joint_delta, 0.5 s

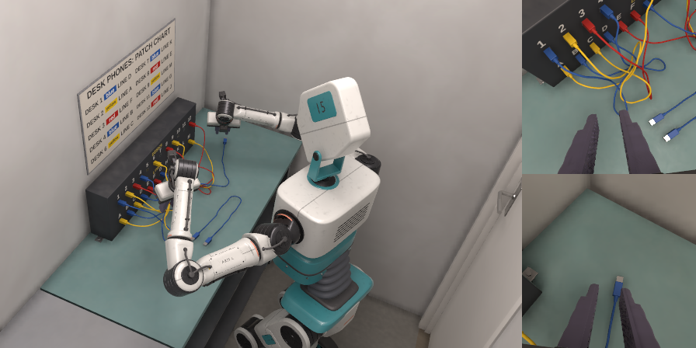R joints 86 10 -76 56 44 -96 84, 688 -178 89, 42 -40 -82, -69 -72 0, 28. L joints 139 83 -105 123 102 -94 30, 396 347 213, 40 -9 -91, -20 -98 0, 28. Torso joints 304. Camera -560 1135 1472, 46 -59 -66, -72 -68 12

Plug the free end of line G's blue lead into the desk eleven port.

R479488498422482530518500 L500500500499500500499500
